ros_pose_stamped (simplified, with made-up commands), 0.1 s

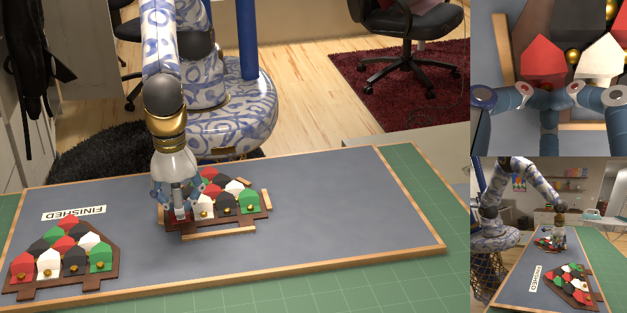R 538 -76 37, 0 0 -100, 50 87 0, 0, tips 0 -5 131, 6 4 131, -5 4 131. Base. Camera 1541 -43 707, -87 7 -49, 12 99 -8
pose: {position: {x: 0.5375, y: -0.0758, z: 0.0368}, orientation: {x: -0.260, y: -0.966, z: -0.001, w: 0.001}}
gripper: {position: 0.0000}
thumb: {thumb_x: 0.0000, thumb_y: -0.0048, thumb_z: 0.1310}
index: {index_x: 0.0055, index_y: 0.0039, index_z: 0.1312}
middle: {middle_x: -0.0054, middle_y: 0.0038, middle_z: 0.1314}
base: {forward: 0.0000, left: 0.0000, turn_left: 0.000}

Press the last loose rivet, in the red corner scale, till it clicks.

pose: {position: {x: 0.5402, y: -0.0550, z: 0.0516}, orientation: {x: -0.260, y: -0.966, z: 0.000, w: 0.002}}
gripper: {position: 0.0197}
thumb: {thumb_x: 0.0000, thumb_y: 0.0132, thumb_z: 0.1149}
index: {index_x: -0.0174, index_y: -0.0100, index_z: 0.1051}
middle: {middle_x: 0.0185, middle_y: -0.0102, middle_z: 0.1053}
base: {forward: -0.0001, left: 0.0000, turn_left: 0.000}
